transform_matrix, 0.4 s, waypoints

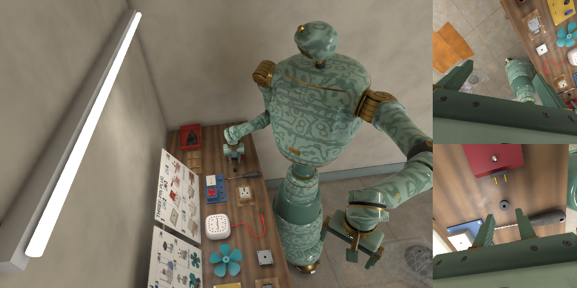R 206 -321 933, -2 -2 -100, -68 73 0, 38. L 549 365 1314, 0 0 -100, 0 -100 0, 110. Base. Camera 969 378 2037, -50 -54 -68, -66 74 -11
right matrix: -0.729 -0.684 -0.020 0.206 -0.684 0.730 -0.018 -0.321 0.027 0.000 -1.000 0.933; gripper: 0.038
left matrix: 1.000 0.000 0.002 0.549 0.000 -1.000 0.000 0.365 0.002 0.000 -1.000 1.314; gripper: 0.110
base: 0.000 0.000 0.000

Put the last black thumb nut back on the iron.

right matrix: -0.669 -0.743 -0.013 0.212 -0.743 0.669 -0.006 -0.321 0.013 0.006 -1.000 0.863
left matrix: 1.000 0.000 0.002 0.548 0.000 -1.000 0.000 0.364 0.002 0.000 -1.000 1.314
